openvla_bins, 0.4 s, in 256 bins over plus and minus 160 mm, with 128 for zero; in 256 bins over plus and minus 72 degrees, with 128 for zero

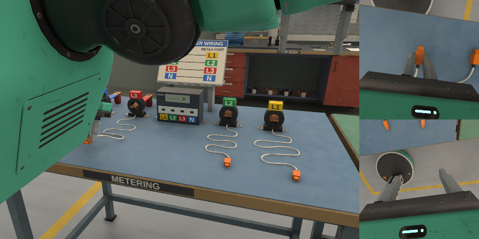R 244 -137 506, 0 93 36, 97 9 -24, 84. L -294 60 884, -12 99 1, -94 -12 32, 17. Base. Camera 419, -1 -93 -37

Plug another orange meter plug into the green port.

124 179 157 132 159 138 153 171 89 129 128 181 148 0 128 128 128
